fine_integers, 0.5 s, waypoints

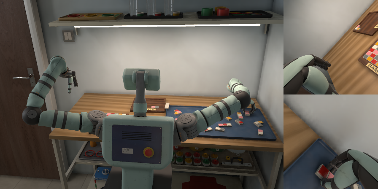R 558 -611 864, 0 0 -100, -12 -99 0, 20, tips 13 23 105, 17 56 105, 3 56 105. L 334 419 1092, 0 0 -100, -100 0 0, 81, tips 13 10 103, 18 -89 104, 3 -90 105. Base. Camera -918 -186 1643, 90 15 -41, 15 -99 -3
55835,-61056,86387,-31328,1906,49,1996,1279,2346,10474,1746,5561,10534,348,5644,10461,33392,41902,109216,22194,-22161,-16,8060,1274,1031,10332,1779,-8903,10426,346,-8953,10525,0,0,0

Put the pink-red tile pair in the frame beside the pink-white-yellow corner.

57701,-51825,89569,-31499,-1805,-10,496,1381,3340,10233,1760,4786,10345,355,5372,10340,33383,41918,109212,22196,-22161,-20,8060,1274,1031,10332,1779,-8903,10426,346,-8953,10525,7,-2,1
